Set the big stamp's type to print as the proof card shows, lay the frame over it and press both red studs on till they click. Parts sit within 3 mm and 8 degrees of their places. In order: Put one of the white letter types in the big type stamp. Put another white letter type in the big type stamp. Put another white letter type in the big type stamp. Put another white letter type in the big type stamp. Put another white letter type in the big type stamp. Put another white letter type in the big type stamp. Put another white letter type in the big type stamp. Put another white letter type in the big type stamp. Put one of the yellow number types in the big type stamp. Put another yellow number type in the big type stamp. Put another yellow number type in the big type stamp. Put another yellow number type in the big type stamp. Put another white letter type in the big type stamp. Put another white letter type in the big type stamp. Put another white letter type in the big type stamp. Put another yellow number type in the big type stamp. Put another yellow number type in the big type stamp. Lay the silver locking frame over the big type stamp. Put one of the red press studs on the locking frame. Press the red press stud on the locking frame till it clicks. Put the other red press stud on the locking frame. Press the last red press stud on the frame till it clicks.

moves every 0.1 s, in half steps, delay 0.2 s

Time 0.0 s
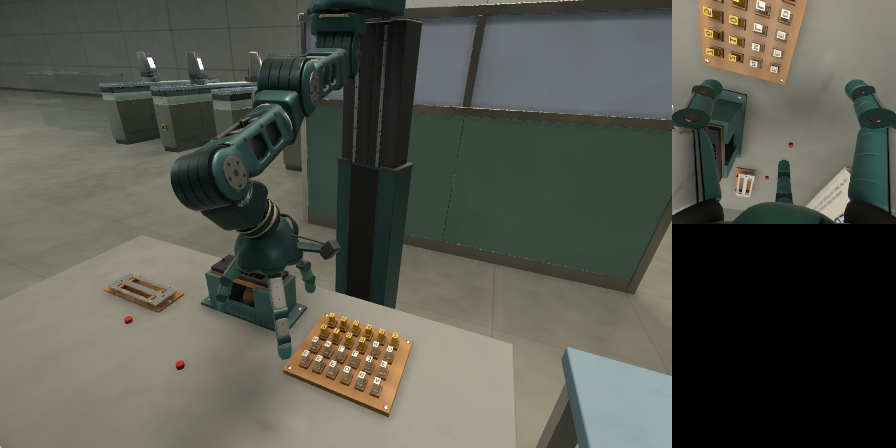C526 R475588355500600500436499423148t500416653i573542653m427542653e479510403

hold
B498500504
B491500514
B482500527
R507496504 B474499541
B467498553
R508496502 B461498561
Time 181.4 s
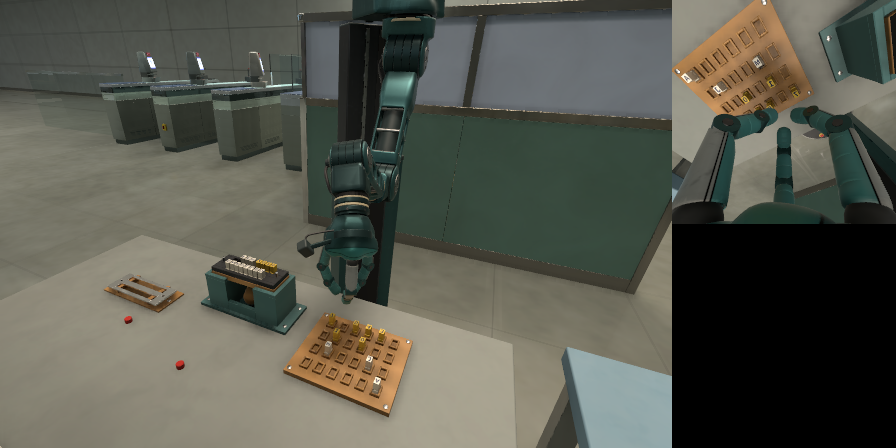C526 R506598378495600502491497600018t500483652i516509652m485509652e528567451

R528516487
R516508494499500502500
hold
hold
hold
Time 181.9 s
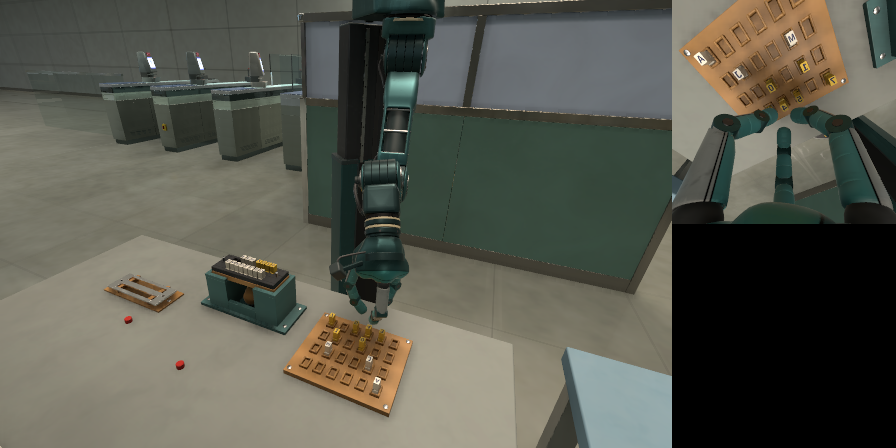C526 R517603374494600503491496600018t500483652i516509652m485509652e533568450

R498512501
R498522501
R500526500
R500526500
R500524500
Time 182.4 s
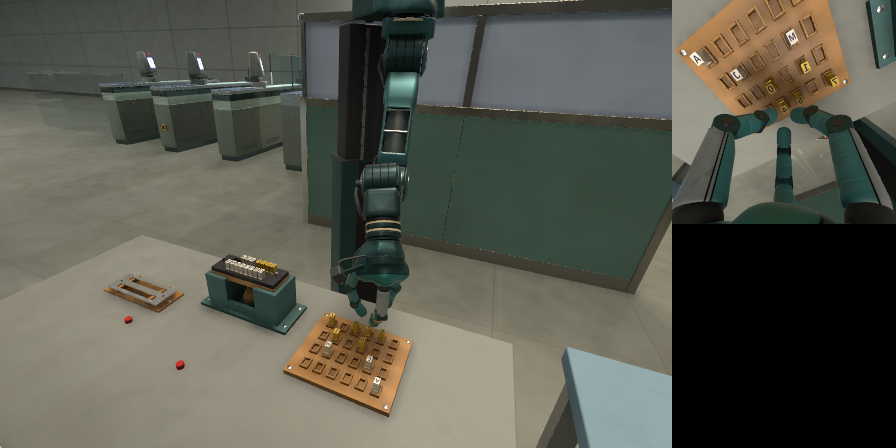C526 R517606374494600503491496600018t500483652i516509652m485509652e533568451

R500522500
R500516500
R500510500
R500504500
hold
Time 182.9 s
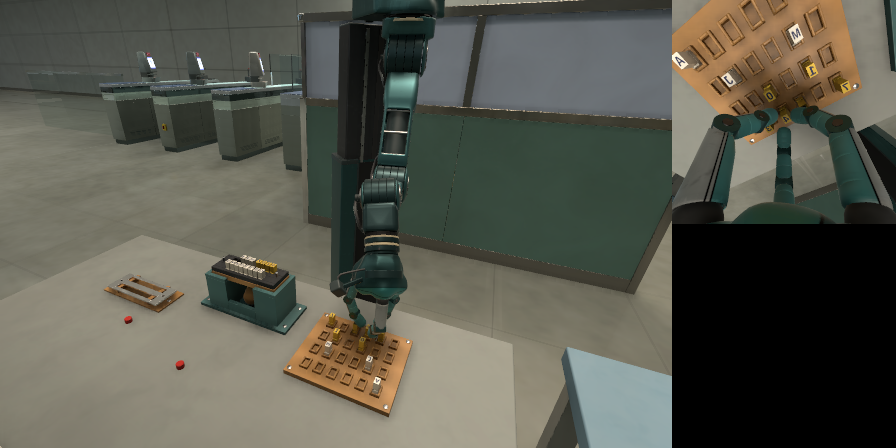C526 R517612374494600503491496600018t500483652i516509652m485509652e533569452

Rt500502500i498499500m502499500
Rt500504500i496498500m504498500
hold
Rt500504500i496498500m504498500
Rt500504500i496497500m504498500
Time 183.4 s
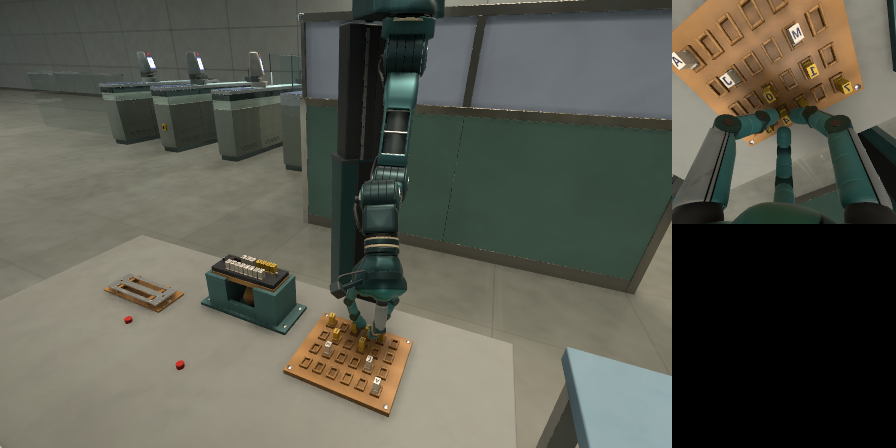C526 R517613374494600503491496600015t500484652i514508652m487508652e533569452

Rt500501500i498499499m501499499
Rt500502498i495497497m504498497
hold
Ri496498498m504498498
hold
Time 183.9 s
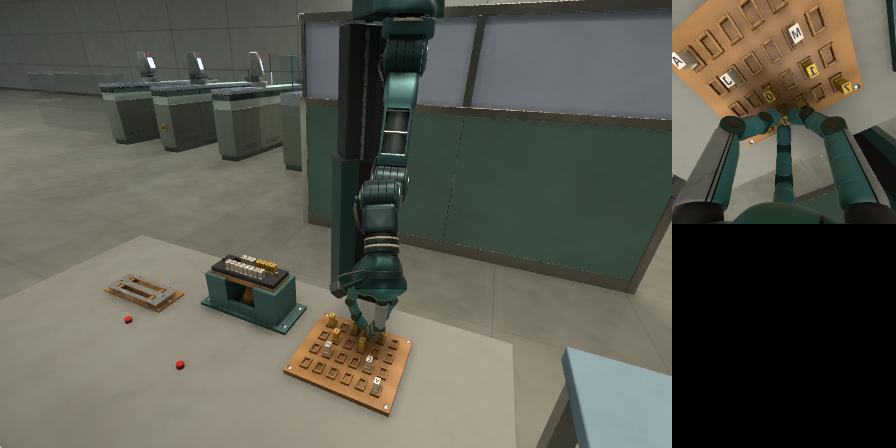C526 R517612374494600503491496600010t500487652i512507653m489506652e533569452

hold
R500486500
R498470501
R488458505
R477450510
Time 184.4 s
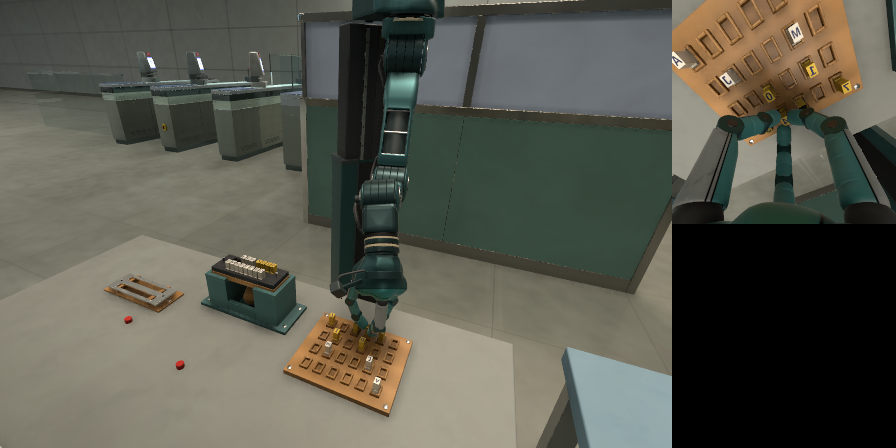C526 R517611374494600503491496600010t500487652i512507652m489506652e533569452

R460442518499500498500
R446438525
R431442531501500498500
R420450536501500498500
R413456539501500498500
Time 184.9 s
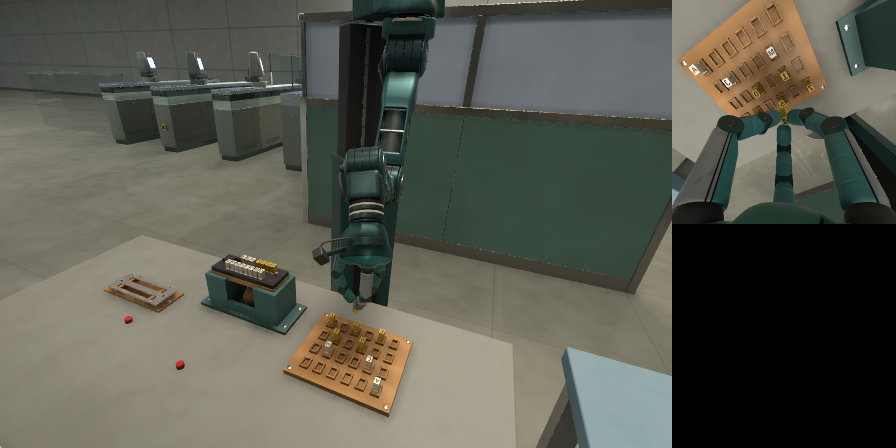C526 R508597378494600502491498600010t500487652i512507652m489506652e529567451

R412460540501500498500
R412466540499500498500
R412474540499500496500
R410484542
R407490543501500498500
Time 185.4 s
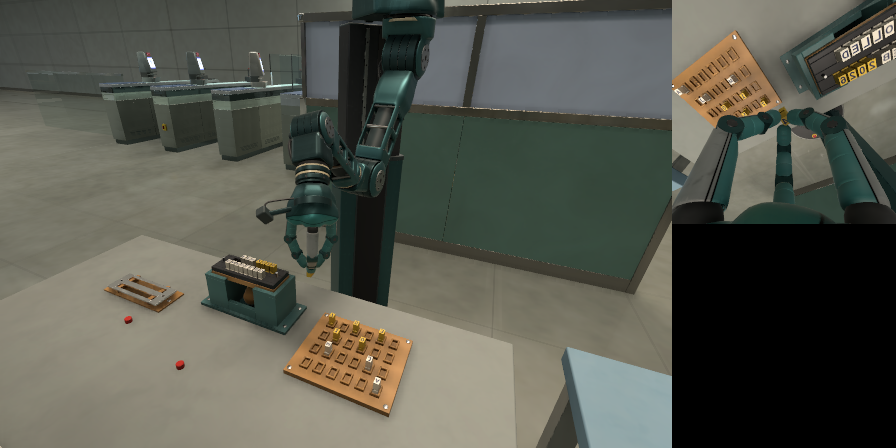C526 R483585389497600501491499600010t500487652i512507652m489506652e512563452

R406494543
R408498541499500498500
R419504538
R433506532
R451508522
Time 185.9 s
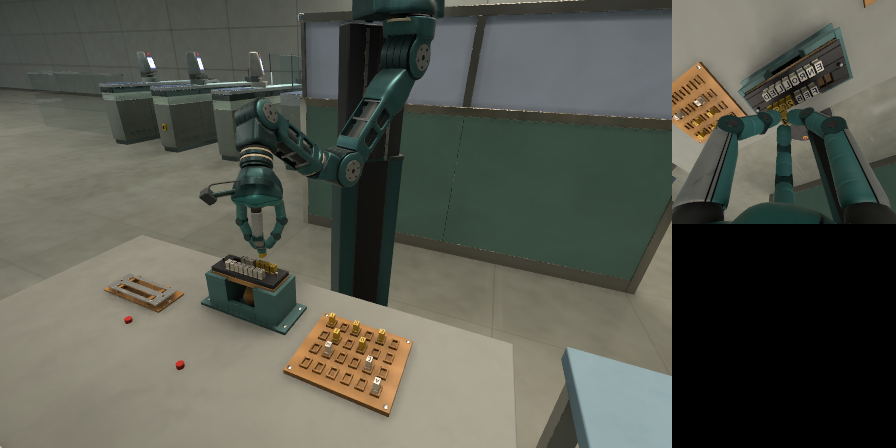C526 R460583400500600501491499600010t500487652i512507652m489506652e500558456

R465512515
R483516508500500500500
R495518503
R500516500
R502512501
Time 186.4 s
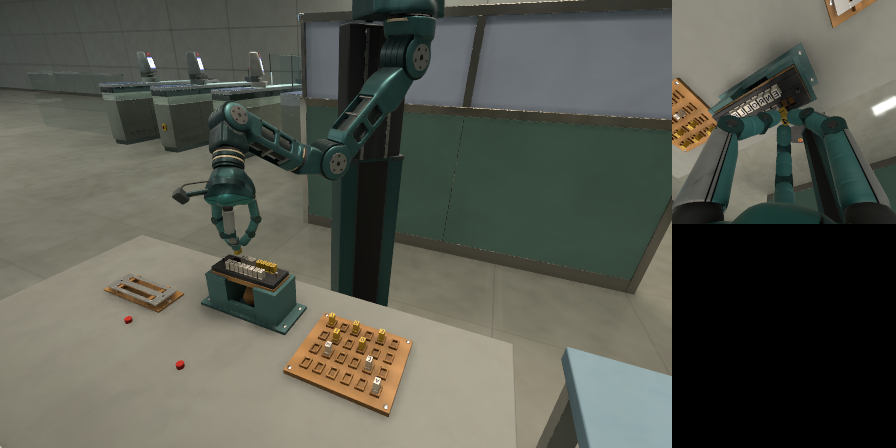C526 R447586405500600500490500600010t500487652i512507652m489506652e494555459

R502510501
R500508500
hold
hold
hold
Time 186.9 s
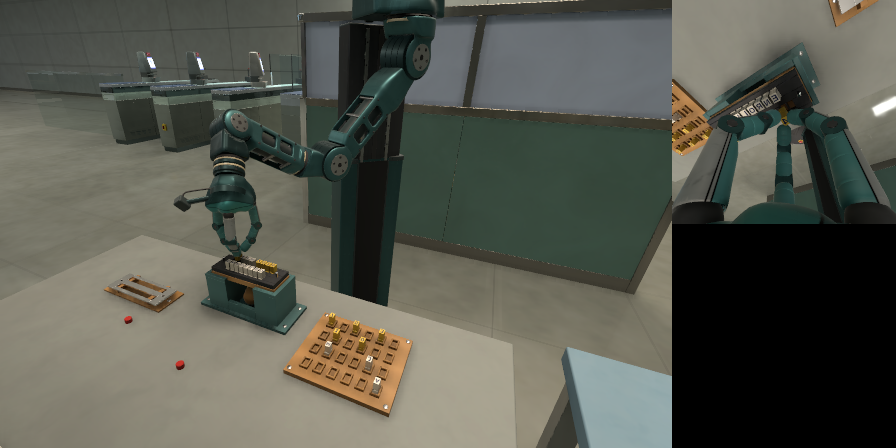C526 R447589405500600500490500600010t500487652i512507652m489506652e495556459

hold
R500502500t500502500i496497498m503497499
R500504500m503497499
R500506500m503497498
R500506500t500502499m503497498
R500506500m503497498
R500506500m502497499
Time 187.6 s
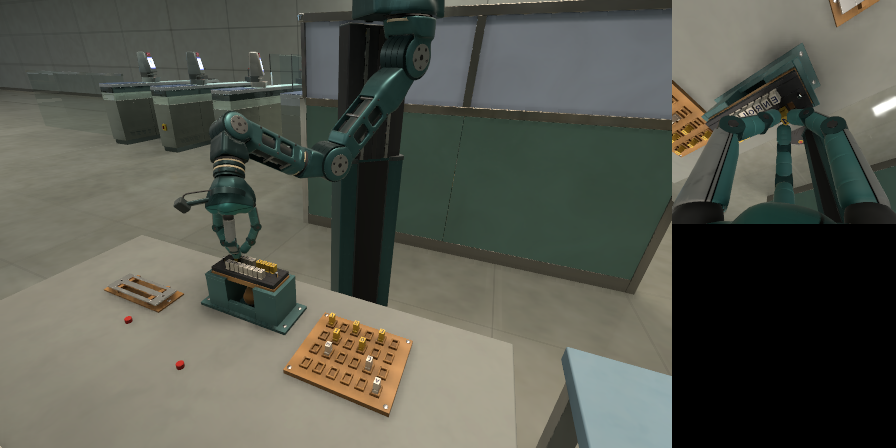C526 R447590405500600500490500600009t500487652i512507652m489506652e495557460

R502504501m502497499
Rm502497498
R500500500m503497498
Rm503497498
Rm502497499
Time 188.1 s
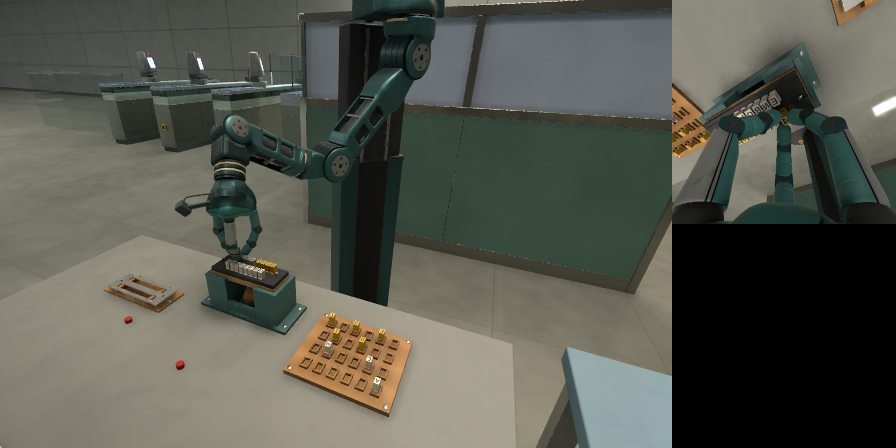C526 R447591405500600500490500600010t500487652i512507652m489506652e495557460

Ri497498498m502498499
Rt500501500i499499500m501499500
Rt500499500i501500500m499500500
Rt500498500i501501500
Rt500498500i502501500m498501500
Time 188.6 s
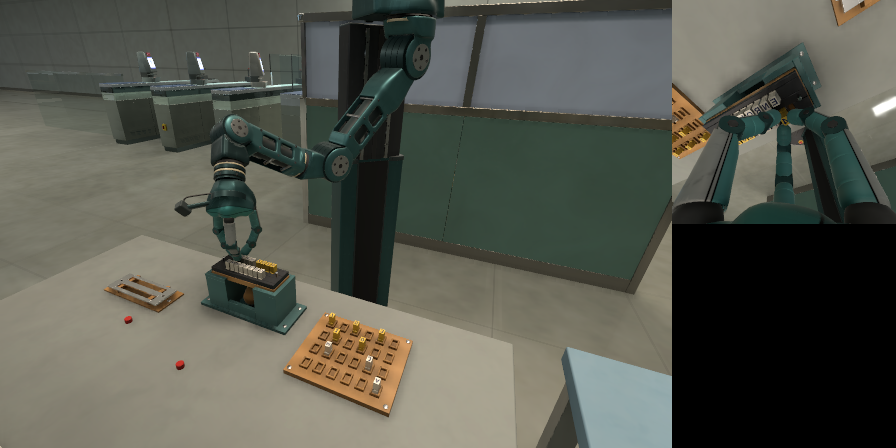C526 R447591405500600500490500600010t500487652i512507653m489507652e495557460

Rt500497500i502501500m498501500
Ri502501500m497502500
hold
Ri501501500
R500496500
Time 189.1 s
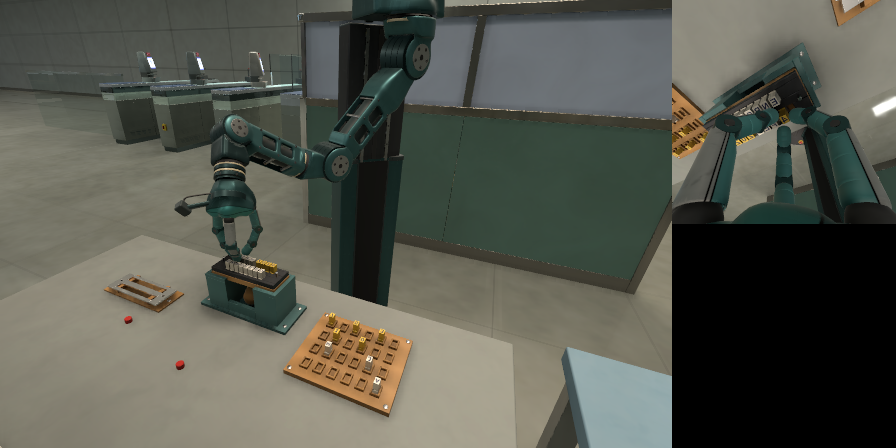C526 R447591405500600500490500600016t500483652i514508653m486508652e495557460

R500490500
R500482500
R500480500
R500488500
hold
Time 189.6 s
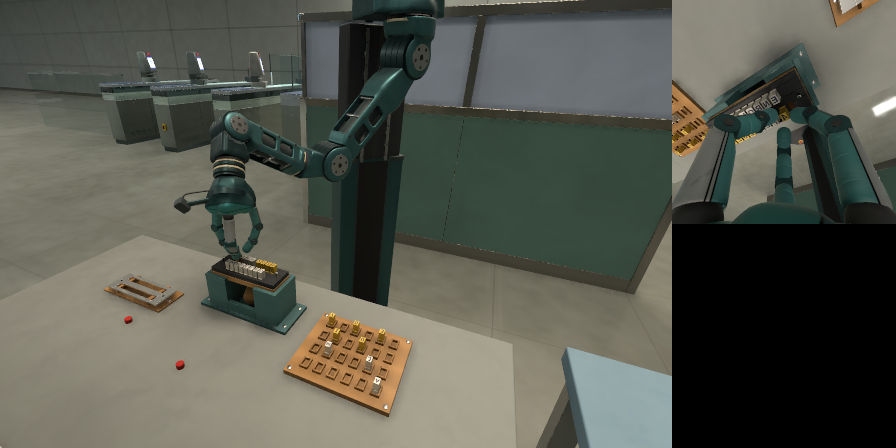C526 R447589405500600500491500600018t500483652i515509653m485509652e495556459

hold
R514500493
R529498483
R545500473
R557500466501500502500
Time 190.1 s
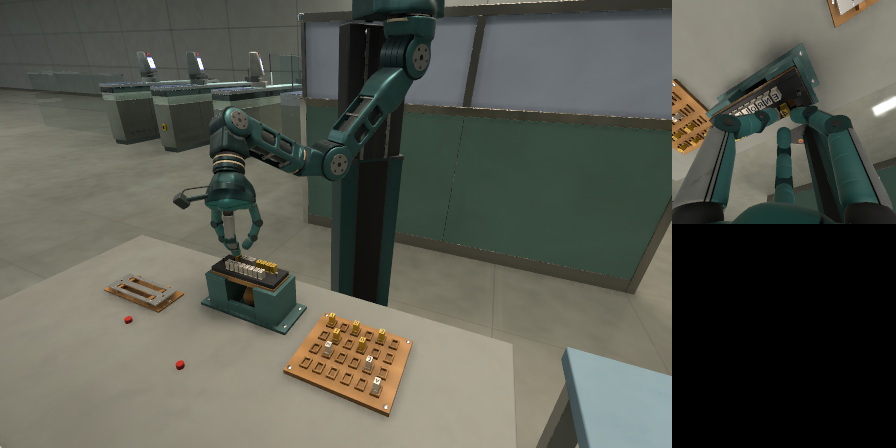C526 R449588404500600500491500600018t500483652i515509653m485509652e496557458

R572500455
R584500448
R589500447501500502500
R589504447
R587510447499500502500
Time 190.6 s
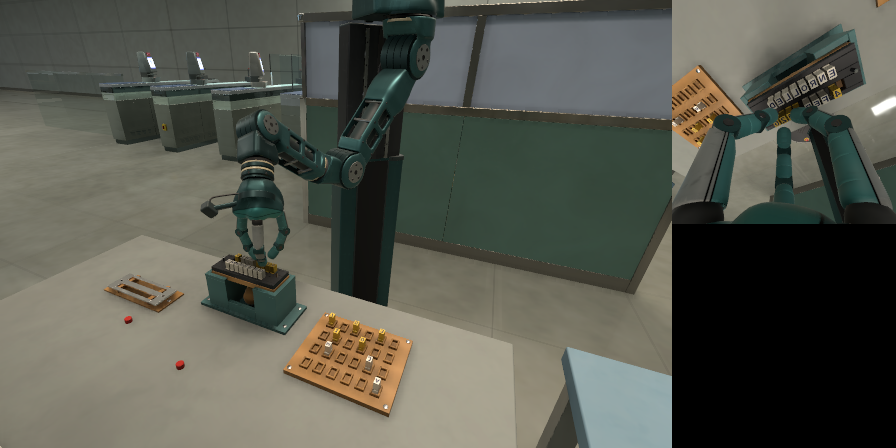C526 R465588394499600501491499600018t500483652i515509653m485509652e505560454

R587516447499500502500
R586524449501500502500
R584530448501500502500
R582538450
R579542453499500502500
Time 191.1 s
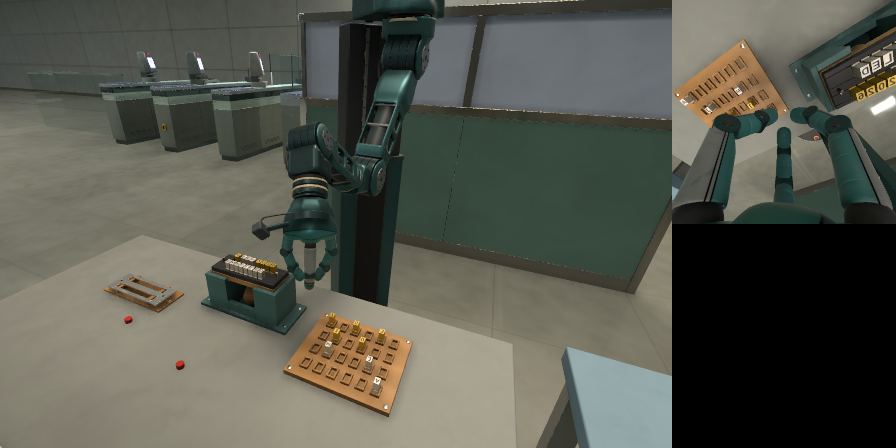C526 R492592379496600502491498600018t500483652i515509653m485509652e520563447

R569538459
R557532466499500502500
R542522474
R530516481
R515508490
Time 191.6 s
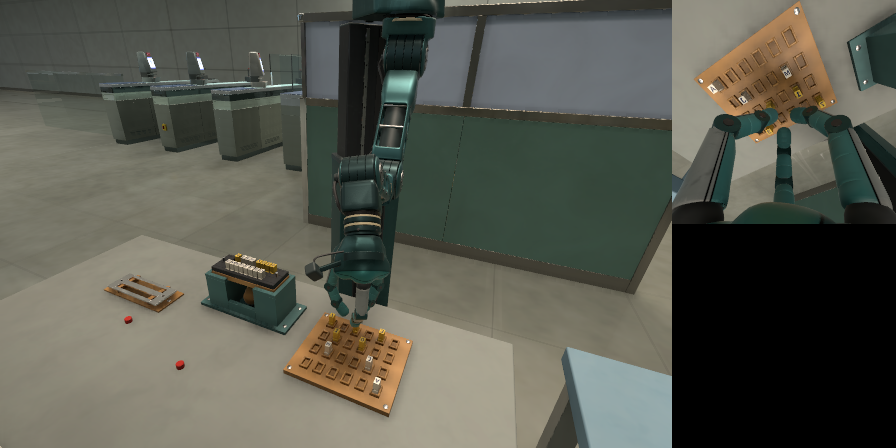C526 R509601368494600503491497600018t500483652i515509653m485509652e528563444

R505502497500500500500
hold
hold
R499510502
R499522502
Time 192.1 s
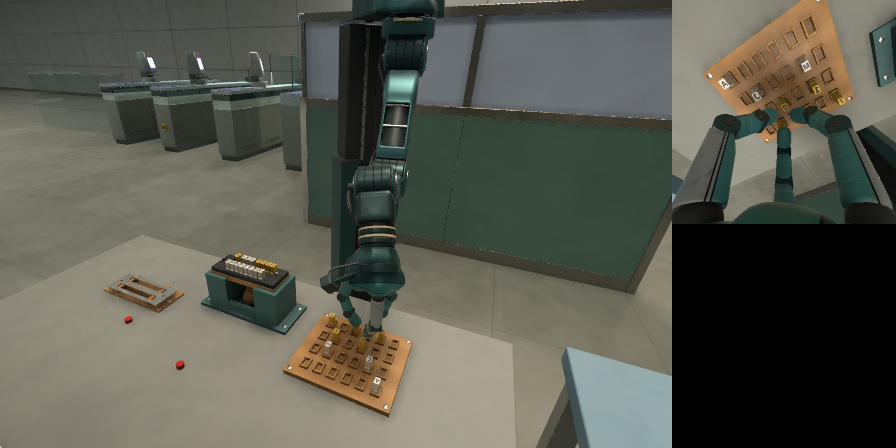C526 R513603365494600503491497600018t500483652i515509653m485509652e531562443

R499526502
R498526499
R500526500
R499522502
R499516502
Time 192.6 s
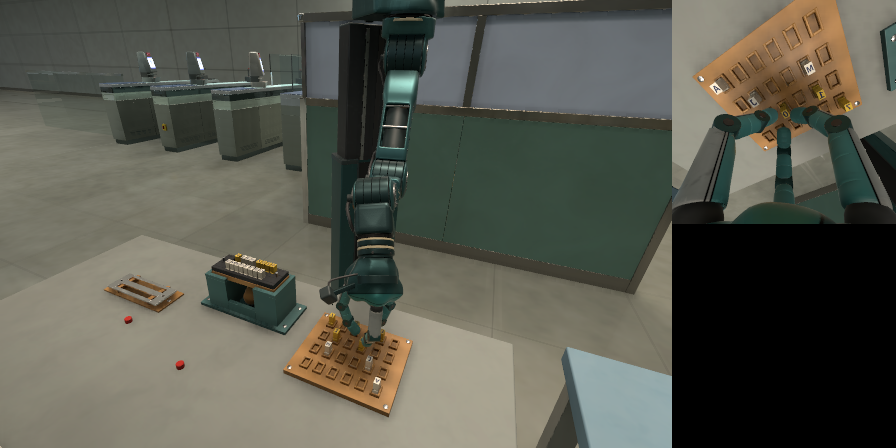C526 R513610365494600503491496600018t500483652i515509653m485509652e531563444

R500510500
hold
hold
Rt500502500i497498500m502499500
R500500500t500505500i495497500m504497500
hold
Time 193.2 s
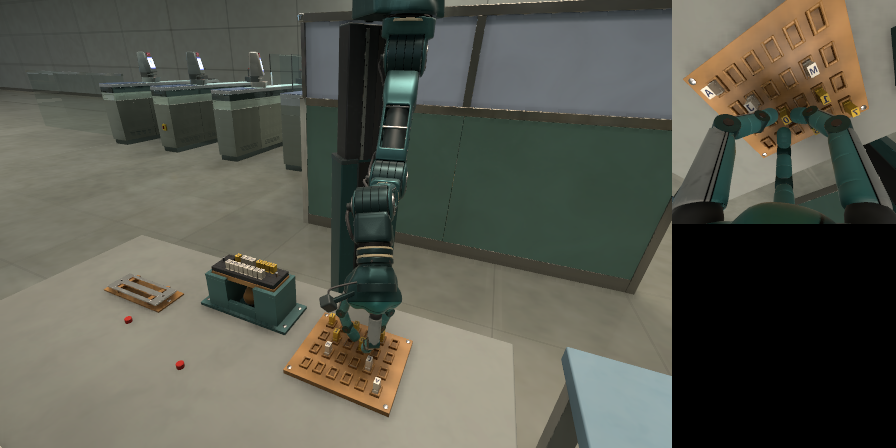C526 R513612366494600503491497600018t500483652i515509653m485509652e531564445

Rt500505500i495497499m505497500
Rt500499500i499499499m505497500
Rt500502499i496498498m503498498
Rt500504498i494496497m504498497
hold
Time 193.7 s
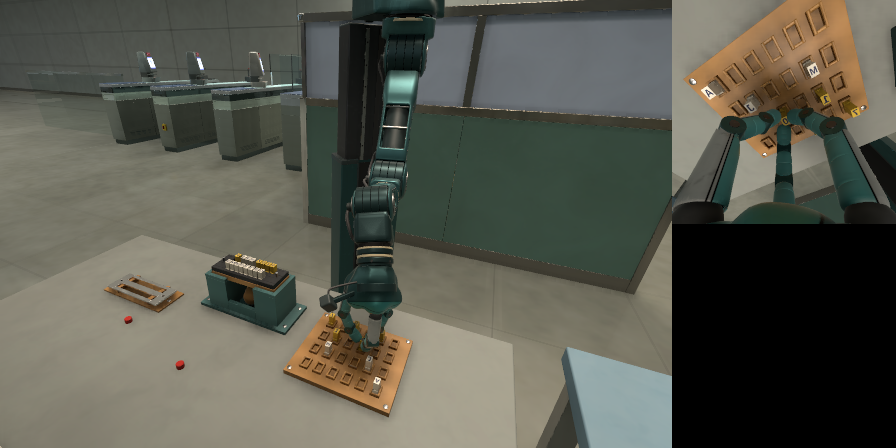C526 R513612366494600503491497600010t500486653i512507653m489506653e531564445

hold
R500486500
R498470501i495497497
R488456507
R475450514
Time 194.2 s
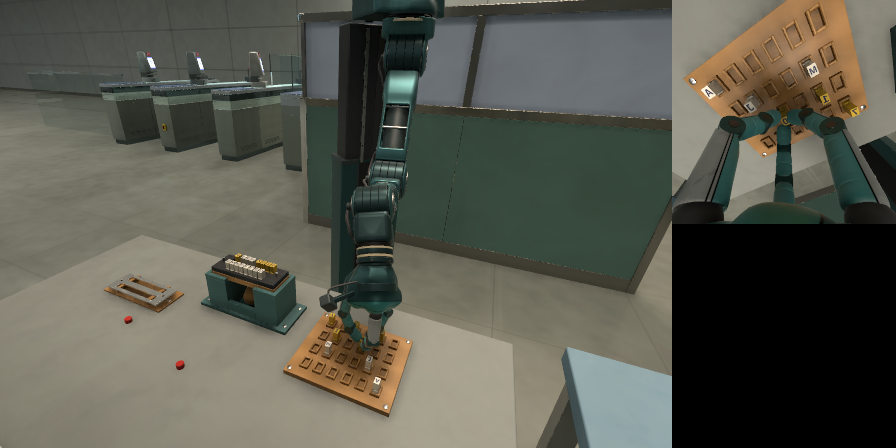C526 R513611366494600503491497600009t500487653i511507653m489506652e531564445

R460442524
R448438531501500498500
R433442540
R421448547499500498500
R416454550
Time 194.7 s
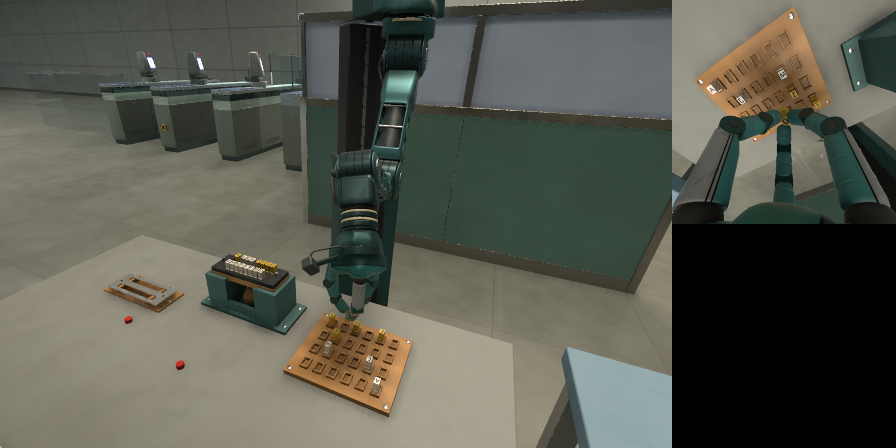C526 R505597371494600502491497600009t500487652i511507653m489506652e526563445

R416460552501500496500
R413468553501500496500
R411476554
R411484554499500498500
R409490554
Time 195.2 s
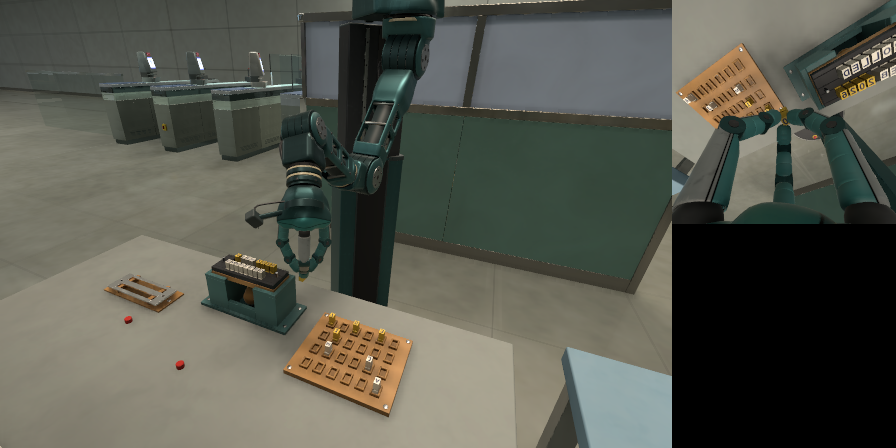C526 R480585386497600501491499600009t500487652i511507653m489506652e510560450

R408496556501500498500
R409498554501500498500
R420504549
R433506540
R452510531498500499500
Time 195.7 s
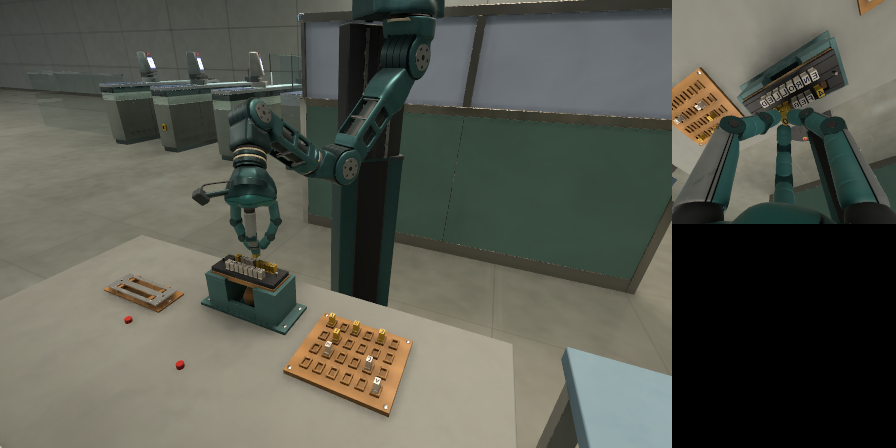C526 R457583399499600501491499600009t500487652i511507653m489506652e499557455

R468512520i496496498
R483516510
R495516503
R502516501
R502514499i496496498
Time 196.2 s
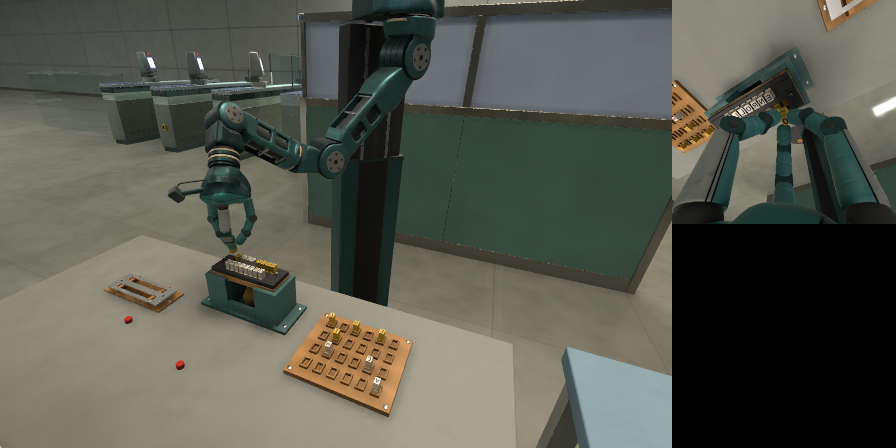C526 R445586407500600500491500600009t500487652i511507653m489506652e493555460

R501510498i496496498
R500506500i496496497
Rt500504498i495496497m503498498
Ri496496497
R500500500i496496498
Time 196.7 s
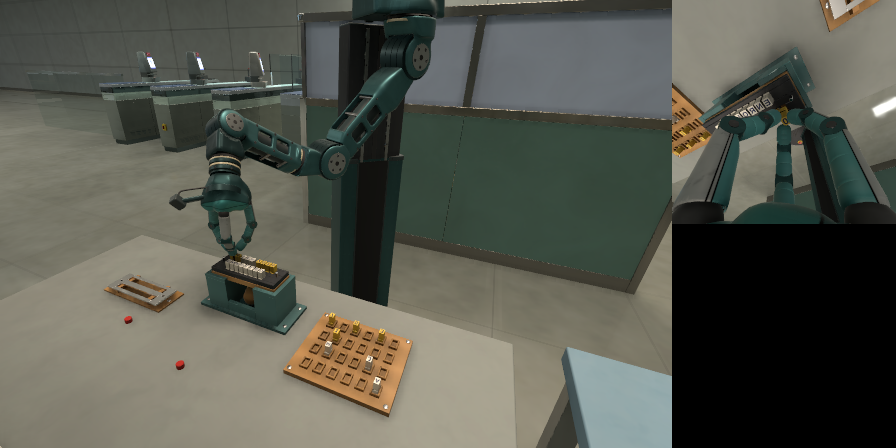C526 R445589407500600500491500600009t500487652i511507653m489506652e493556460

Ri496496498
Ri496496498
Ri496496498
R501502498i496496498
R501504498i496496498
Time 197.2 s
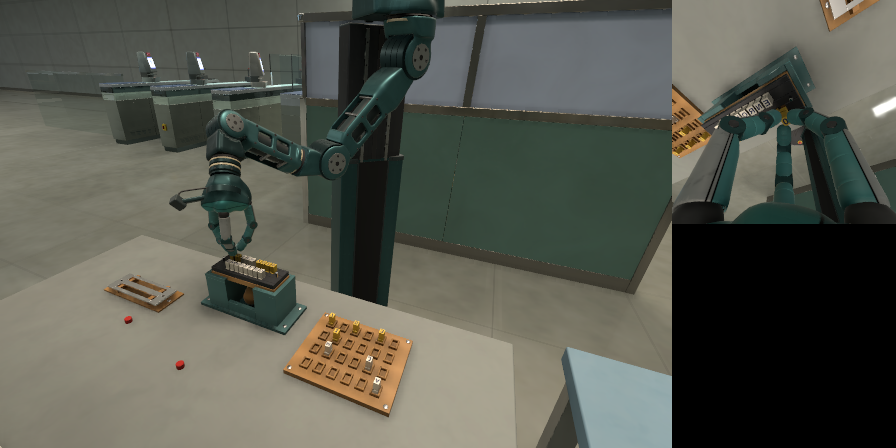C526 R445589407500600500491500600009t500487652i512507653m489506652e493556460

R500506500i495496498
R500508500i495496498
R500506500i495496497
R502504501i496496497
R502504501i496496497
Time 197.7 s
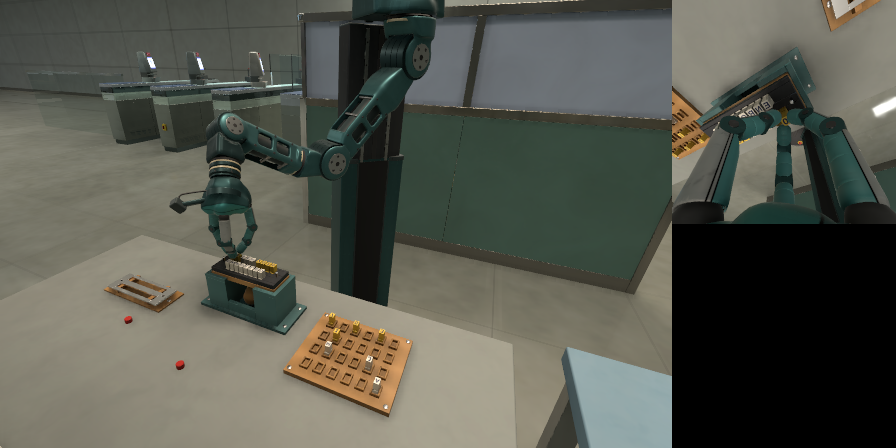C526 R445591406500600500491500600009t500487652i511507653m489506652e494556460

Ri496496498
R500502500i496496498
Ri496496498
Ri495496498m503498499
Rt500503499i497497498m502499499
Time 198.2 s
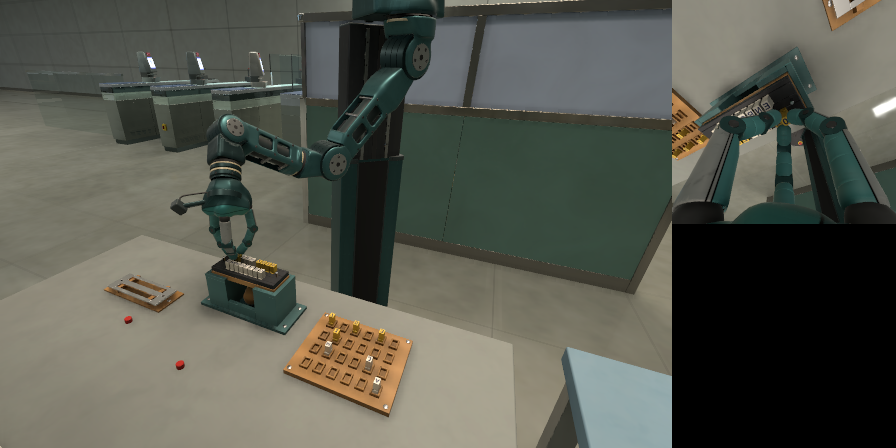C526 R445591406500600500491500600009t500487652i512507653m489506652e494556460

Rt500501500i499499500m501500500
Rt500499500i501500500m499500500
Rt500499500i501501500m499501500
Rt500498500i502501500m498501500
Rt500497500i502501500m498501500
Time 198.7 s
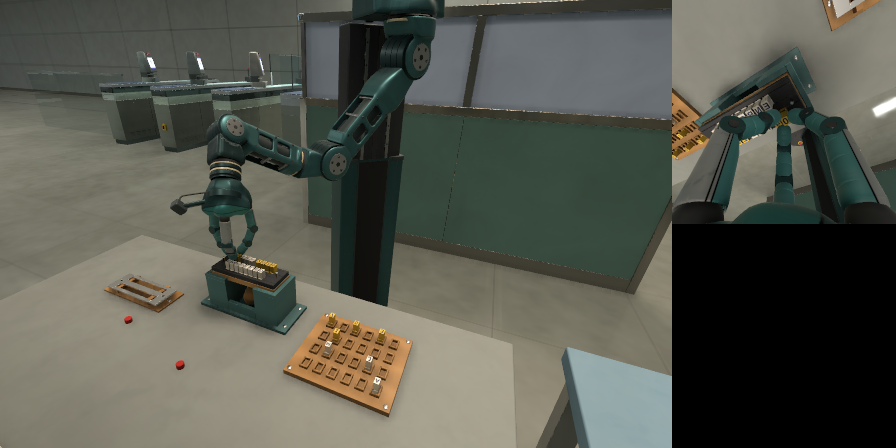C526 R445591406500600500491500600011t500486653i512507654m488507652e494556460

Rt500497500i503501500m497502500
Rm498501500
Rt500498500
hold
hold
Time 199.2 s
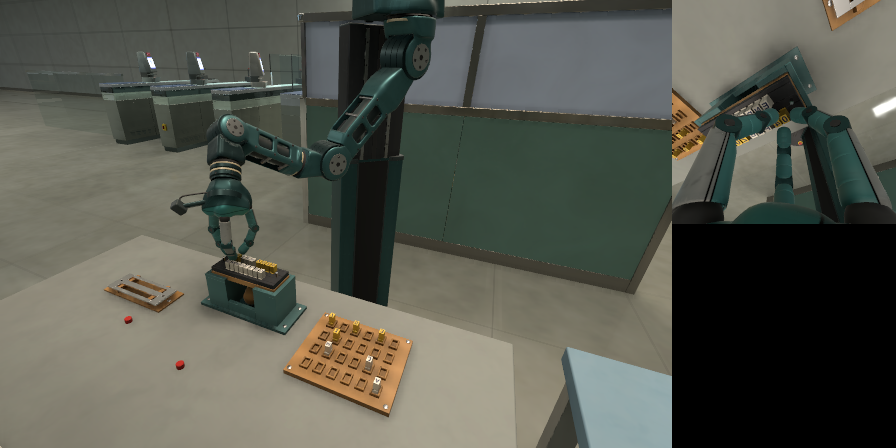C526 R445591406500600500491500600018t500483652i515509653m485509652e494556460

R500494500i501500499
R500488500
R500476500
R500466500
R500456500
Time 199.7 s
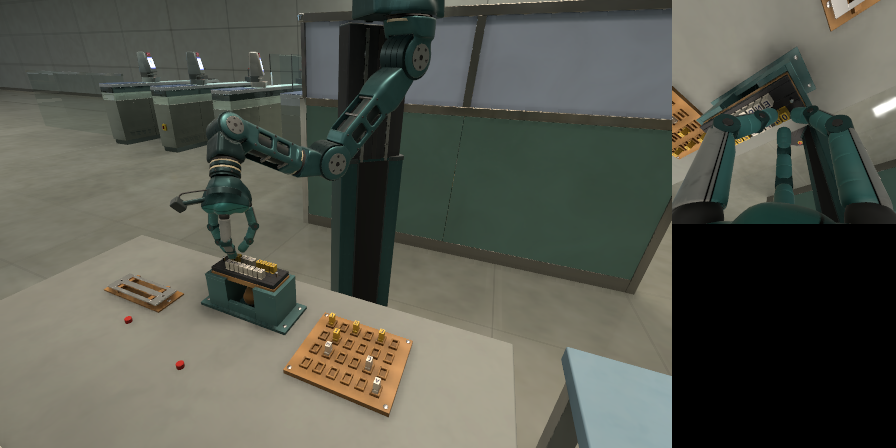C526 R445589406500600500491500600019t500482652i516509653m485509652e493555460

R500452500i499500500
R500460500
R500472500
R500486500
hold
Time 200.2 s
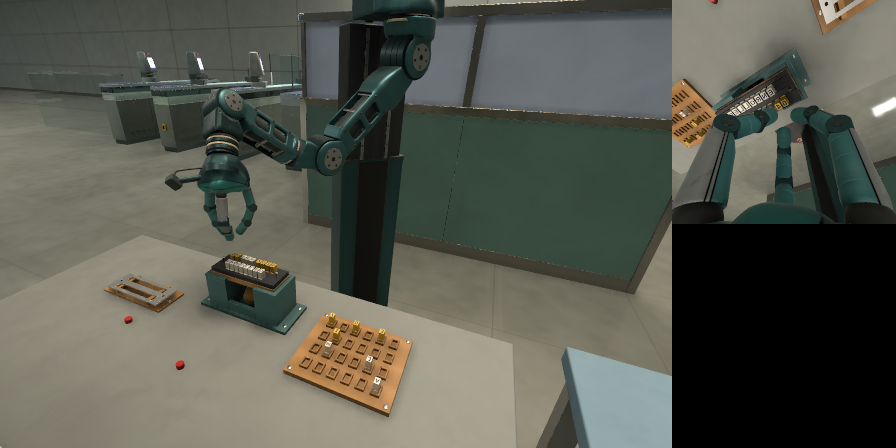C526 R445579406500600499491501600019t500482652i516509652m485509652e491552458

hold
hold
R500496500
R500484500e500484500
R500468500e500466500
R500456500e500456500
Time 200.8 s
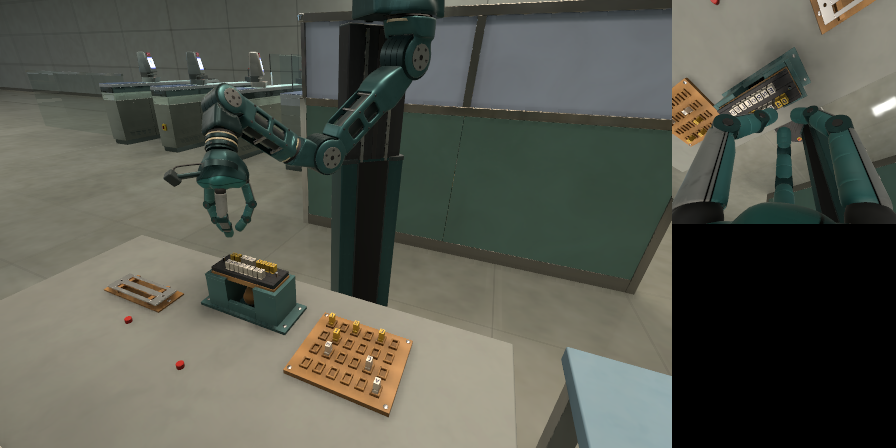C526 R445577406500600500491500600018t500482652i515509652m485509652e490551458

R502448501e497454497
R502450501e497456497
R500456500e498458499
R500462500e500458500
R500458500e500456500
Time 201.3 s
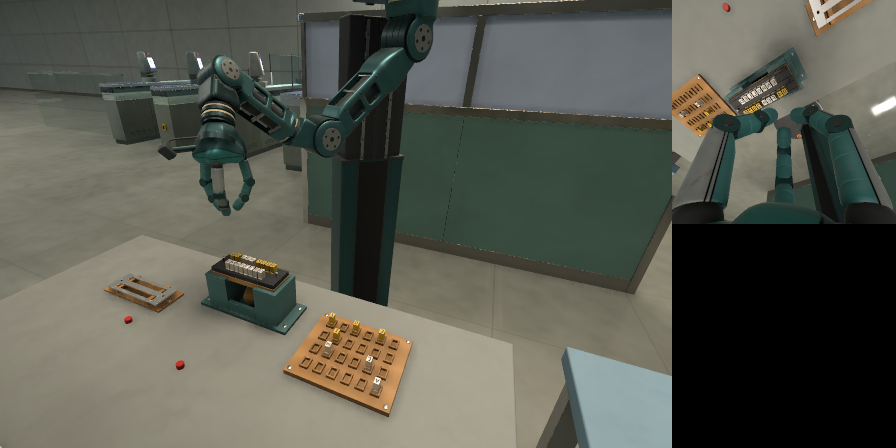C526 R445563406500600500491500600018t500482652i515509652m485509652e490538457

R502462501e500458500
R500474500e503466503
R500490500
hold
hold
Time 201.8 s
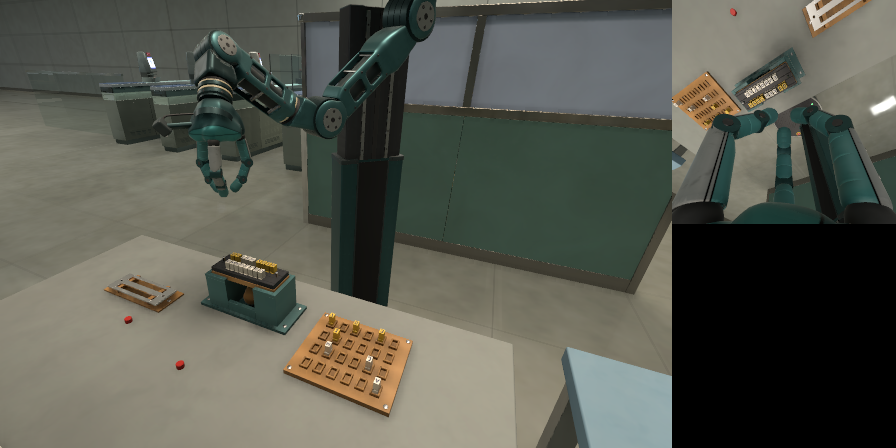C526 R445555406500600500491500600018t500482652i515509652m485509652e490529458

hold
hold
B499500499
B494500490
B485500476
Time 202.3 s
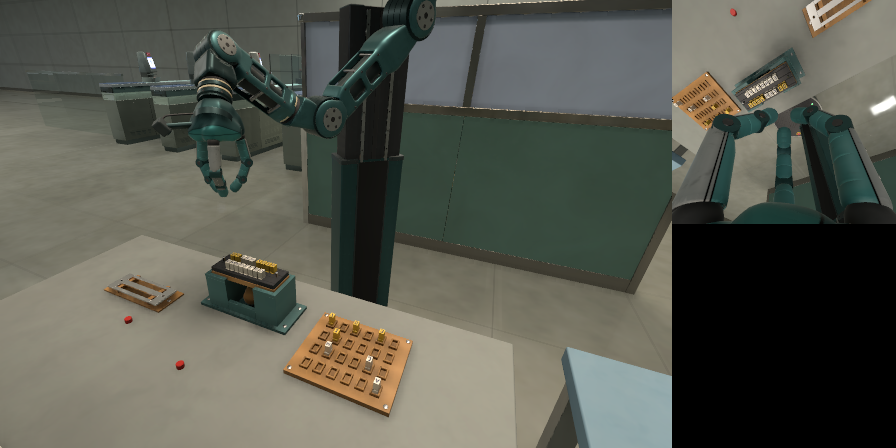C526 R445555406500600500491500600018t500482652i515509652m485509652e490529458

R496498507 B475501464
B467501457
B461501449
B458501443
B458501441
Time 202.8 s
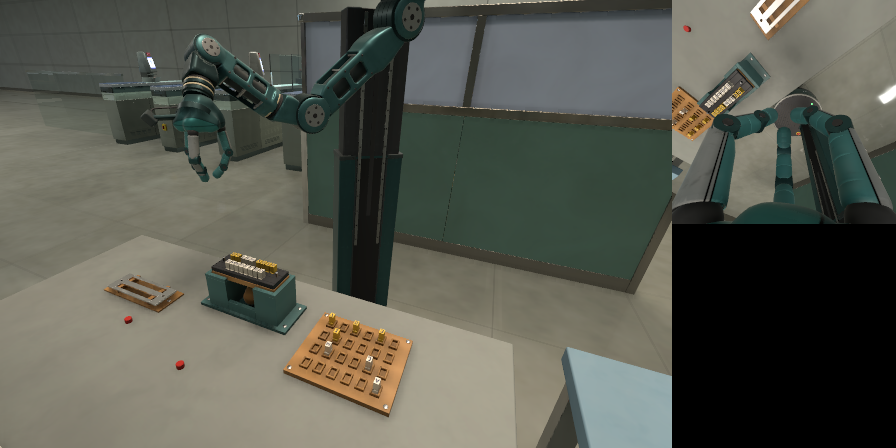C526 R423555439500600500509500600018t500482652i515509652m485509652e477529482

B461501443
B466500449
B473500460
B482499473
B492499488
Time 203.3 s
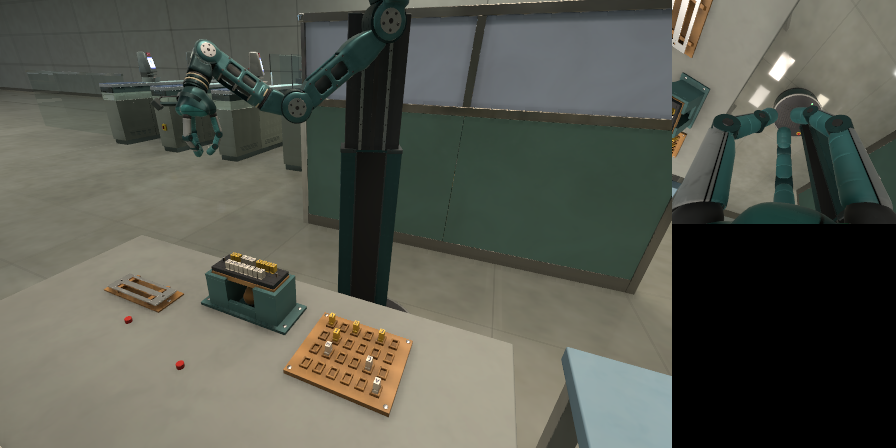C526 R405555486500600499530501595018t500482652i515509652m485509652e467529515

R503502488 B502499493
B510499486
B517499473
R498500499 B523498460
R497500503 B528497451
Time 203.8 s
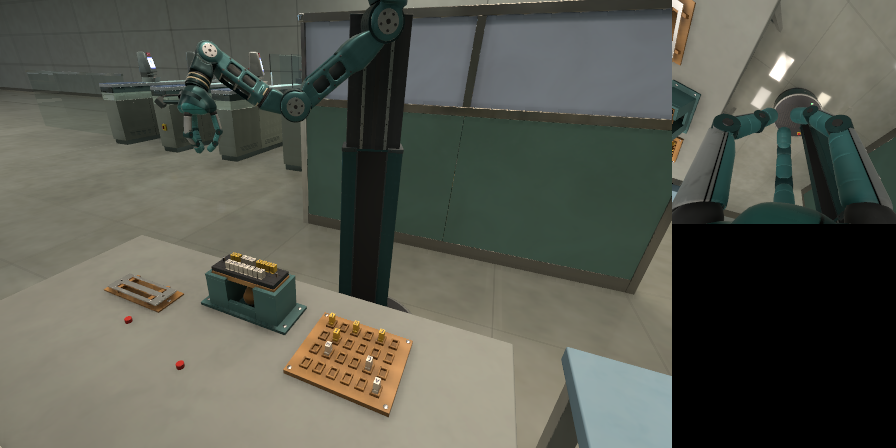C526 R403555489500600500534500594018t500482652i515509652m485509652e466529516

R497500503 B534497444
B539497440
R499500496 B544496434
B547496429
R498502499501502498500 B550496426
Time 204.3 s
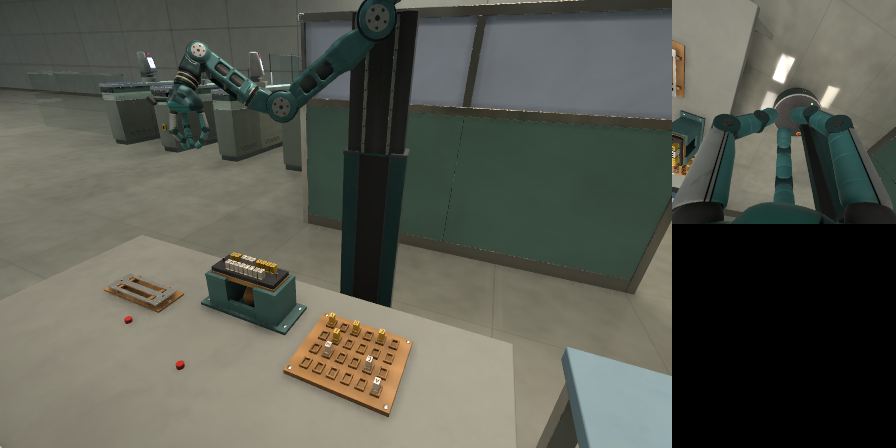C526 R390555500500600500552501586018t500482652i515509652m485509652e459529514

B551495424
B551495423
B550495425
B549496428
B547496432
